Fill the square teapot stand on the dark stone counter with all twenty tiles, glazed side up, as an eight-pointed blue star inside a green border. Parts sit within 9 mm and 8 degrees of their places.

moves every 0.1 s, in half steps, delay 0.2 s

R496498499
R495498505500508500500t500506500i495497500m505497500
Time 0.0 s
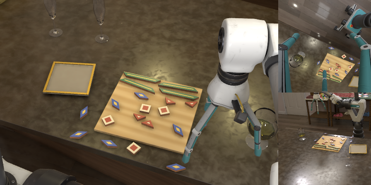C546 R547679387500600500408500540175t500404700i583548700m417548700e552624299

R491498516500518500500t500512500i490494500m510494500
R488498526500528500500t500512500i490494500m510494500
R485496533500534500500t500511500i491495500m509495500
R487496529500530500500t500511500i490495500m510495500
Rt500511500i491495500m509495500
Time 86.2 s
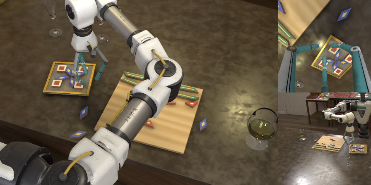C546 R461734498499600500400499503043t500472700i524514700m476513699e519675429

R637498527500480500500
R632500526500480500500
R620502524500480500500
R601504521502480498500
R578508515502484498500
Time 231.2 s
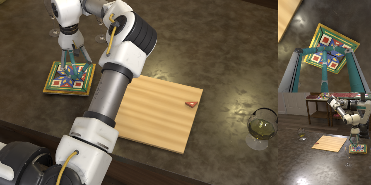C546 R444737502500600500401500516004t500491699i507504699m493504699e496640432

R438494529
R438498531
R452498525
R464500516
R479500508
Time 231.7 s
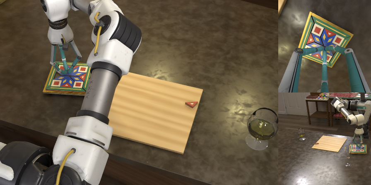C546 R434736508500600500401500515004t500491699i507504699m493504699e486643437

hold
hold
hold
R498508500
R498516500500502500500
R498520500
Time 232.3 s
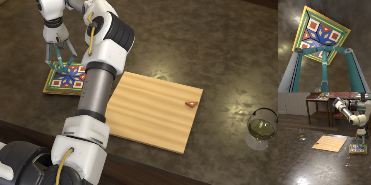C546 R431737510500600500401500515004t500491699i507504699m493504699e482645438

R498514500
R498506498500508500500
R499502496500516500500
R499502496500522500500
R499502496500522500500
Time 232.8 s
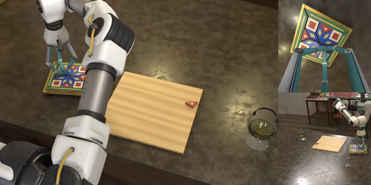C546 R431739510500600500402500518004t500491699i507504699m493504699e482646439

R500500498500516500500
hold
R500494498
R500486498t500500501
hold
